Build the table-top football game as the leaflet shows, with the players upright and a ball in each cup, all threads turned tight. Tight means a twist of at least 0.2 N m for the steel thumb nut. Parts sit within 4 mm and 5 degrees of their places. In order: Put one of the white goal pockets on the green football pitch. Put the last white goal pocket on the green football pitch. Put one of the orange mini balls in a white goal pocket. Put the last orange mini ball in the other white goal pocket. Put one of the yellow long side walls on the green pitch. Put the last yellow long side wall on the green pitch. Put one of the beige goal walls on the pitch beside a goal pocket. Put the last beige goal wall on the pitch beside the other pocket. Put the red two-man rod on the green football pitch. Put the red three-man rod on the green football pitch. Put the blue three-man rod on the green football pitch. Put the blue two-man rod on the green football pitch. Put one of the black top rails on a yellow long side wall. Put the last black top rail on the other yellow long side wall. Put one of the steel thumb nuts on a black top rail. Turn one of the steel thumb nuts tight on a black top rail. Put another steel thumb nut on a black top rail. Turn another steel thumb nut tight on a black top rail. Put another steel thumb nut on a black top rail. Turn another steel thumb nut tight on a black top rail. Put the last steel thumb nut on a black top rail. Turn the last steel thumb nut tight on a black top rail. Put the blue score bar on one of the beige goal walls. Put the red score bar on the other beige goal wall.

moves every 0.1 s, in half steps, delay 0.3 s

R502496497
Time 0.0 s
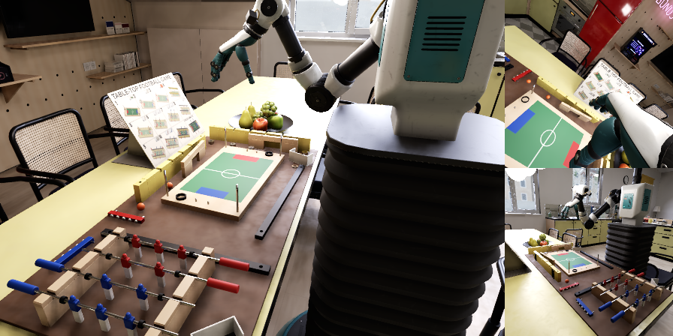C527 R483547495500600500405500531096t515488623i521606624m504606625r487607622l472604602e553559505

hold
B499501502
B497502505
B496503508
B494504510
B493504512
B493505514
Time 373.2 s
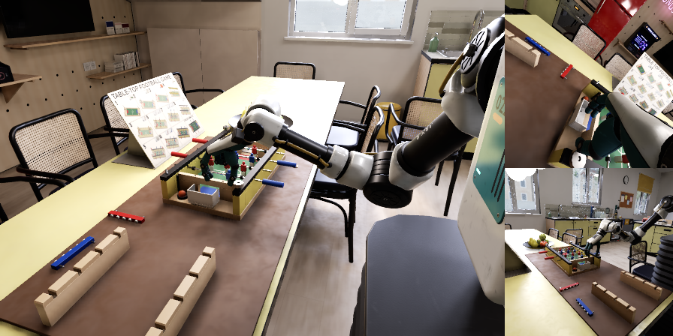C527 R476602443495600502408495540049t517518624i524582625m506582625r490540566l479539559e570581401

R525496489t501495500
R519496478t502495500
R510496474t504496500
R502496471t505497501
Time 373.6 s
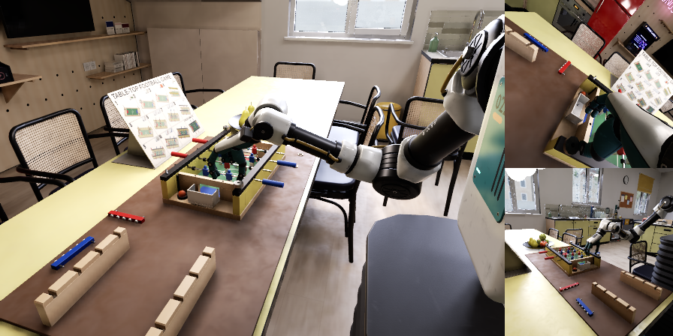C527 R481602445495600502408495540052t510515624i524582625m506582625r490540566l479539559e576578405

R490496472t507498501
R481498476t508501501
R474496485t508504501
R471496495t506507500
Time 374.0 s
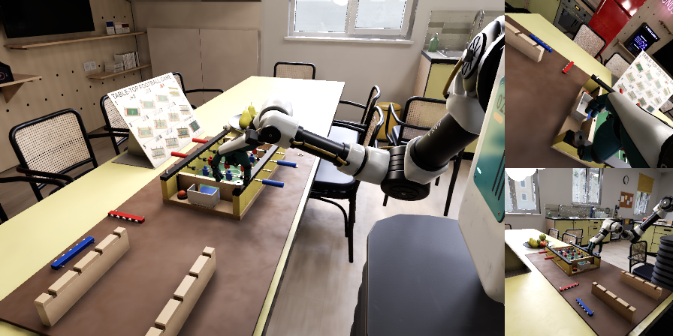C527 R483602441495600502408495539059t510508624i524582625m506582625r490540566l479539559e580579404

R473496508t503508500
R480498516t500509500
R489496524t498506500
R500496525t495505500
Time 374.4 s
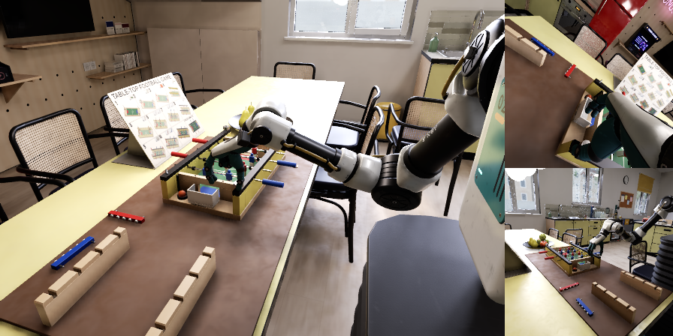C527 R478602438495600502408495539059t519508625i524582625m506582625r490540566l479539559e574582400

R510496524t493502500
R519498520t493499500
R526498510t492496500
R530498500t494493500
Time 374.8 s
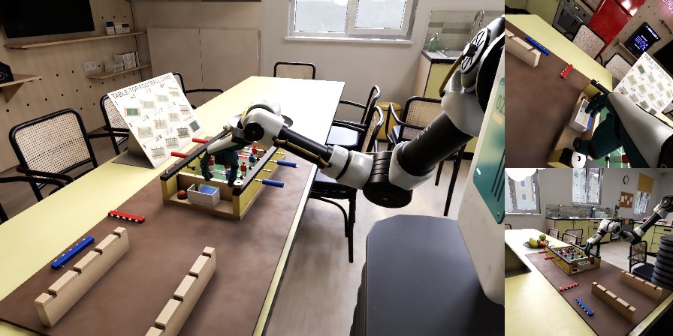C527 R476602442495600502408495540051t521516624i524582625m506582625r490540566l479539559e570581401

R527498488t496491500
R522498478t499490500
R514498471t501490500
R503498470t504493500
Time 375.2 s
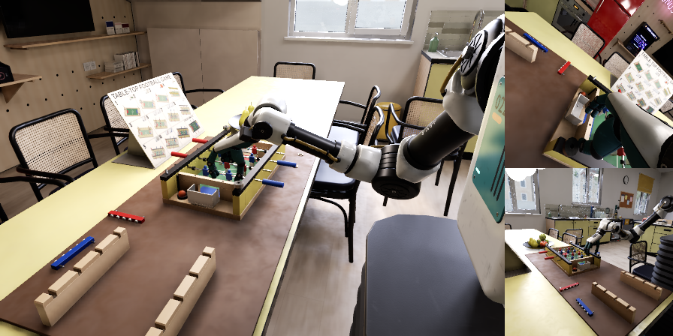C527 R481602445495600502408495540049t512518624i524582625m506582625r490540566l479539559e575578405

R490496472t505497500
R483498477t506500500
R476496486t505503500
R472496496t504506501
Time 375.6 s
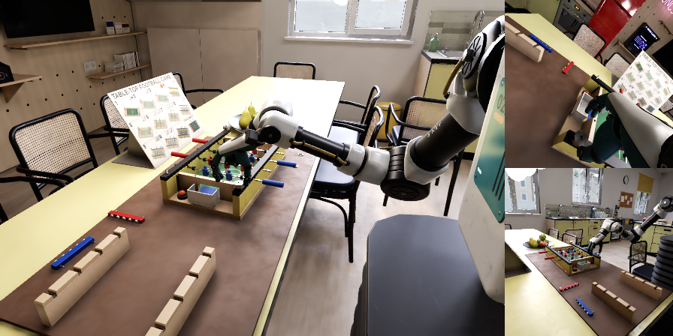C527 R483602441495600502408495539061t511506624i524582625m506582625r490540566l479539559e580579404

R475496509t502507501
R480498516t499509501
R489498524t497509500
R499498527t495508500
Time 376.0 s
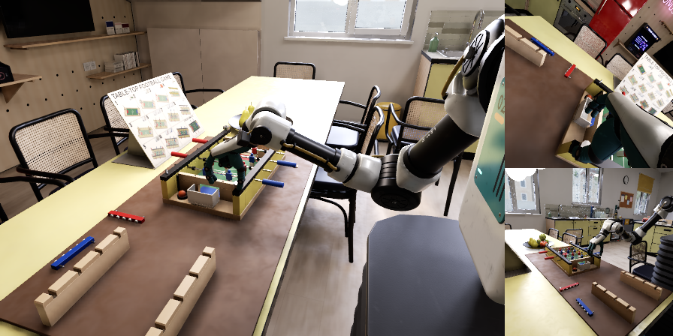C527 R478602438495600502408495540063t518504624i524582625m506582625r490540566l479539559e574582400

R512496527t493505499
R520496522t491502499
R528498511t492498500
R530498500t494495500
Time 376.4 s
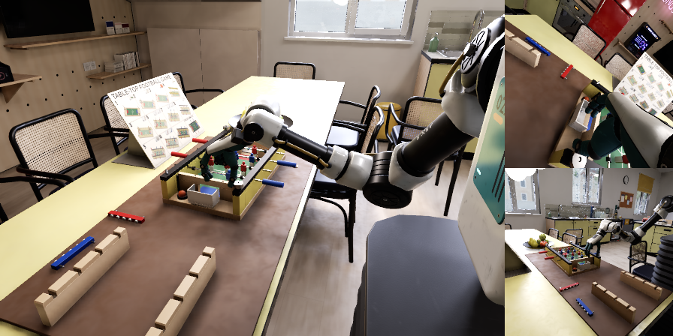C527 R476602442495600501408495540053t521514625i524582625m506582625r490540566l479539559e570581400

R527498488t499494500
R522496478t501493500
R518496471t503495500
R513496468t505495501
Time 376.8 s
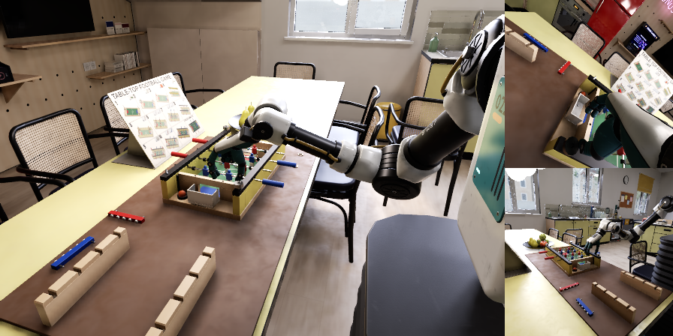C527 R481602445495600502408495540051t511516624i524582625m506582625r490540566l479539559e576578405

R508496477t507496501
Rt504500501
Rt501502500
hold
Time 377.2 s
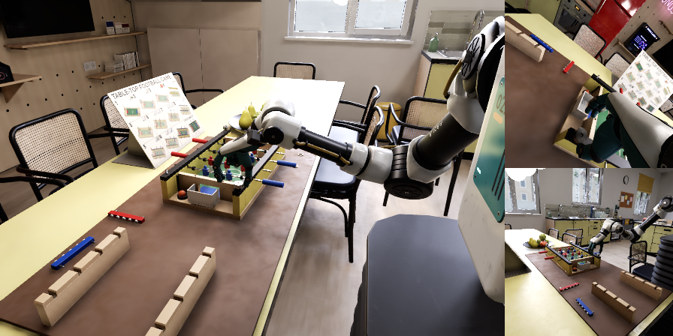C527 R485602440495600502408495539057t513510624i524582625m506582625r490540566l479539559e581578404

hold
hold
hold
R497498496
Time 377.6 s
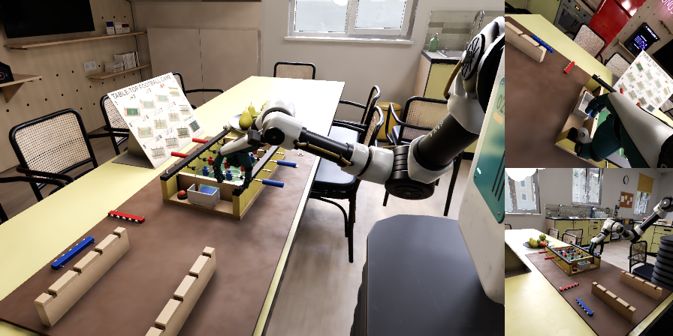C527 R485602440495600502408495540056t515511624i524582625m506582625r490540566l479539559e582578404

hold
hold
Rt500501500
R501496498
hold
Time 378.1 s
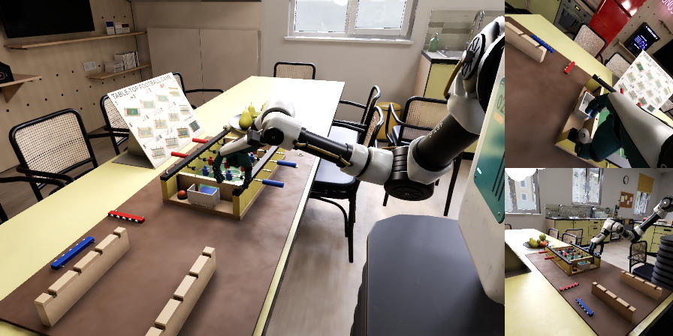C527 R484602440495600502408495540056t515510624i524582625m506582625r490540566l479539559e581579404

R494496490
R484496475t500502500
R471496475
R460496485t500501500
R461498504
R468498521
R485496531
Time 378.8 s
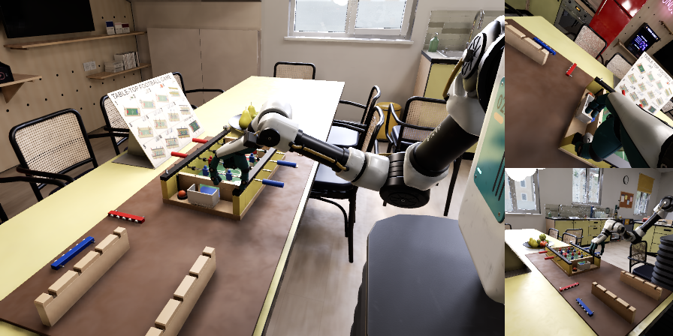C527 R481602437495600502408495539055t515512624i524582625m506582625r490540566l479539559e577582400

R503496531t500499500
R514496528
R521498521
R526498515t497497500
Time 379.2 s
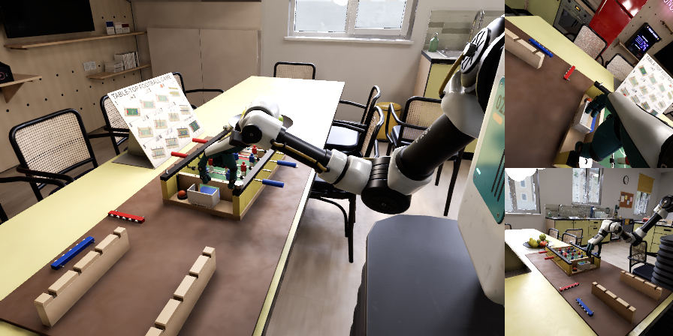C527 R475602440496600502408495540055t515512624i524582625m506582625r490540566l479539559e568582398

R529498505t496494500
R531500494t495491500
R528500483t497489500
R519498474t500488500
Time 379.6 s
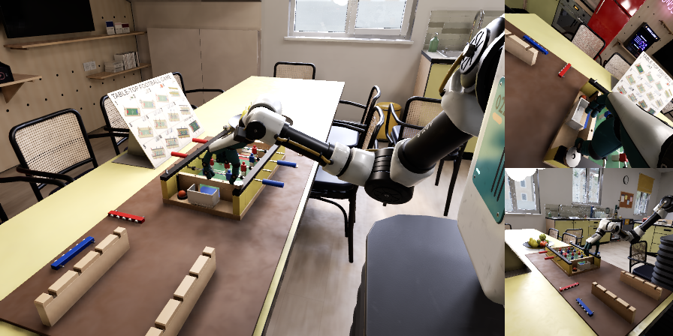C527 R478602445495600502408495540049t518517624i524582625m506582625r490540566l479539559e572579403

R509498468t502490500
R497498469t505494500
R488498473t504499500
R478496481t504503501
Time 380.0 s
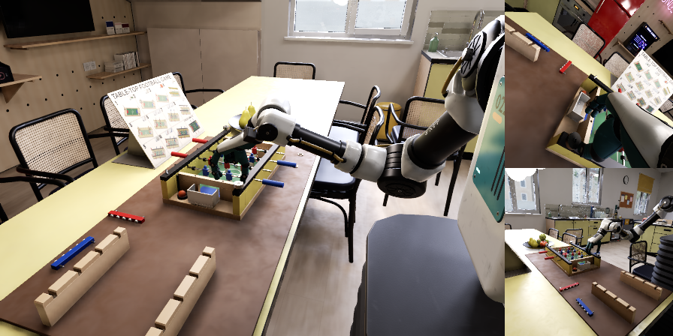C527 R483602444495600502408495539056t510511624i524582625m506582625r490540566l479539559e579578405

R474496490t503505501
R474496502t502507501
R478498511t500508500
R487496520t498509500
